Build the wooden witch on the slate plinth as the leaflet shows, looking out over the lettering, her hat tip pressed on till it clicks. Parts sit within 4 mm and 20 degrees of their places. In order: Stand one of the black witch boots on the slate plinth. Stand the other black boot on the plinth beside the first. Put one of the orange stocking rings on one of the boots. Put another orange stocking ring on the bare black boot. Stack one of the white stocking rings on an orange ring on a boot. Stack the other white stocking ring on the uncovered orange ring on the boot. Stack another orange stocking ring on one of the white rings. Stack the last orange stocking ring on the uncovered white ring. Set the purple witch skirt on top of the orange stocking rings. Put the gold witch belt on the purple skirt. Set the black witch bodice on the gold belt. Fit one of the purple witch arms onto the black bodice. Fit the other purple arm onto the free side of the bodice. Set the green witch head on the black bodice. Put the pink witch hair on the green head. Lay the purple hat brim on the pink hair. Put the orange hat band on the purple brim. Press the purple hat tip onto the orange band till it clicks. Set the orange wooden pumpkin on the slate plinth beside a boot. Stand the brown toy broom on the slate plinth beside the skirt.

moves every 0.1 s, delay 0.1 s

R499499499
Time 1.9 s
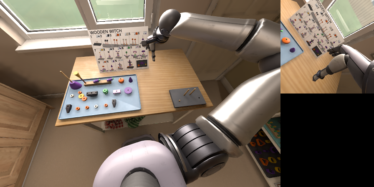C561 R512581356500600500472500596081t513490603i518589604m503590605r489590602e578534287 E483560

hold
Ri501500500r500491501
Rm501500500r500464495
Ri502500500m502500500r502447473
Rr502458456
hold
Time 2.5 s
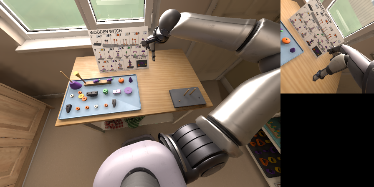C561 R512581356500600500472500596081t513490603i519589604m505590605r490542587e578534287 E483560

hold
Rr500499494
Rt500501500i500499500m500499500r500500496
Rt500509501i500488501m500491500
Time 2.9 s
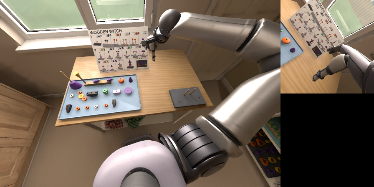C561 R512581356500600500472500596081t513489603i520589604m505590605r491533558e578534287 E483560

R499497500t500513501i500485501m500488500
Rt500514501i500487500m500488500
R499497499t500513500i500489500m500488500
Rt500512500i500494500m500488500
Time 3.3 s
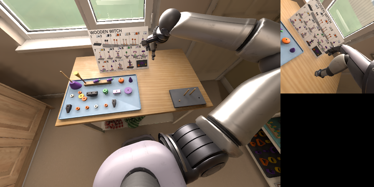C561 R512581356500600500472500596059t513504605i520573605m505577605r491534556e578534287 E483560

Rt500506500i500495500m500490500
Rt500505500i500496500m500495500
Rt500504500r500500499
Rt501514498i500493499m500494498r500500498
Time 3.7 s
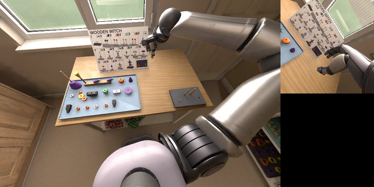C561 R512581356500600500472500596041t513513605i520566605m505566605r491534556e578534287 E483560

Rt500503500i500498500m500497500r500500499
Rt500497500i500501500m500501500
R498499499m500503501r500500501
hold
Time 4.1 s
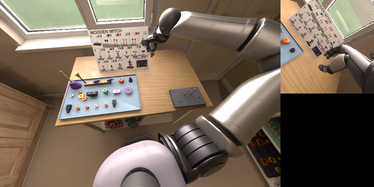C561 R512581356500600500472500596035t513516604i520564605m505564605r491534555e578534287 E483560

hold
R499499499
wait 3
R499494499e500496500
R499487499e500488500
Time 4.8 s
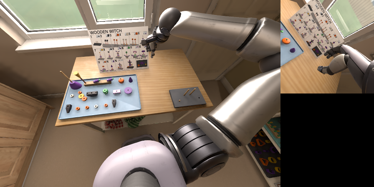C561 R511580356500600500472500596039t513514604i520565605m505565605r491534556e578534287 E483560

R499478500e500480500
R499470499e500474499
R499467499e500472499
R499469499e500472499
